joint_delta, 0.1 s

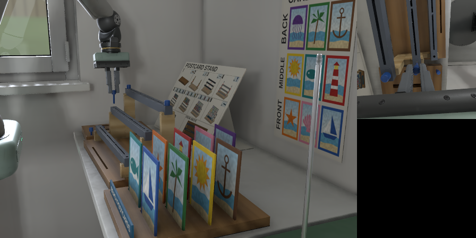R joints -12 18 19 115 -16 53 127, 430 174 191, 0 -14 -99, -100 -5 0, 12. Torso joints 461. Base. Camera 226 -974 348, 35 91 -22, 93 -35 0

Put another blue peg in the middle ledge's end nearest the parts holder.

R499502500499499499502488
